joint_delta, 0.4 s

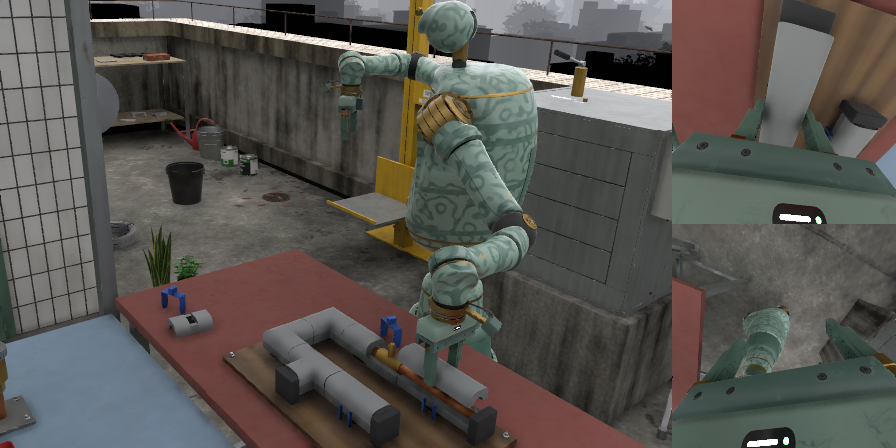R joints 106 59 -94 120 -119 112 -157, 395 -260 305, 0 0 -100, 0 -100 0, 110. L joints -42 29 79 85 93 -121 -59, -33 688 92, 1 -1 -100, 59 81 0, 51. Torso joints 404. Base. Camera -92 1715 768, 24 -90 -36, -96 -27 3

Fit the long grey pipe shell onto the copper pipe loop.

L513498493485477518480496 B500500500
